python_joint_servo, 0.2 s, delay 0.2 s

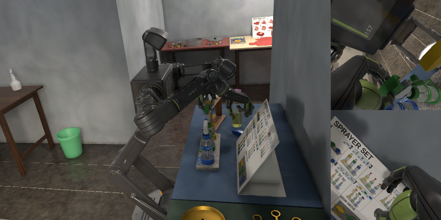R joints 122 75 -98 121 85 -70 36, 448 -289 1116, 10 3 -99, 97 21 10, 40, tips 15 19 124, 24 73 125, 6 74 125, -10 40 66, -21 39 60. L joints 92 4 -75 89 130 -96 -96, 298 -86 1063, -1 -25 -97, 100 -7 0, 19, tips 14 -30 124, 23 -65 125, 5 -64 125, -10 -43 56, -22 -41 51. Torso joints 406. Base. Camera 396 -1357 1642, -22 89 -41, 98 19 -11
right.servo_j([2.129, 1.317, -1.703, 2.106, 1.477, -1.230, 0.632])
right.gripper.move(0.040)
right.move_thumb(0.015, 0.019, 0.124)
right.move_index(0.024, 0.073, 0.125)
right.move_middle(0.006, 0.074, 0.125)
right.move_ring(-0.010, 0.040, 0.066)
right.move_little(-0.021, 0.039, 0.060)
left.servo_j([1.603, 0.072, -1.308, 1.549, 2.271, -1.672, -1.680])
left.gripper.move(0.019)
left.move_thumb(0.014, -0.030, 0.124)
left.move_index(0.023, -0.065, 0.125)
left.move_middle(0.005, -0.064, 0.125)
left.move_ring(-0.010, -0.043, 0.056)
left.move_little(-0.022, -0.041, 0.051)
torso.move(0.406)
base.move(0.000, 0.000, 0.000)

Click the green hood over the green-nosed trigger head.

right.move_index(0.024, 0.074, 0.125)
left.servo_j([1.607, 0.093, -1.299, 1.609, 2.231, -1.638, -1.682])
left.gripper.move(0.004)
left.move_thumb(0.017, -0.061, 0.112)
left.move_index(0.021, -0.048, 0.119)
left.move_middle(0.005, -0.049, 0.118)
left.move_ring(-0.011, -0.042, 0.056)
left.move_little(-0.021, -0.041, 0.051)
